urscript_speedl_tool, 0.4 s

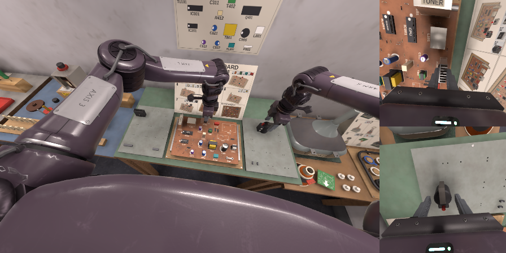R 419 568 360, 0 100 0, -15 0 -99, 60. L 89 560 397, 0 100 0, 14 0 99, 17. Base. Camera 635, 0 86 52, 100 0 0

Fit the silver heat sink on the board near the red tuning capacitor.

speedl(in_tool([0.000, -0.001, 0.042, 0.00, 0.00, 0.00]), a=5) # right
rq_move(116) # right
speedl(in_tool([0.000, 0.000, 0.015, 0.00, 0.00, 0.00]), a=5) # left
rq_move(236) # left
set_base([0.000, 0.000, 0.000])
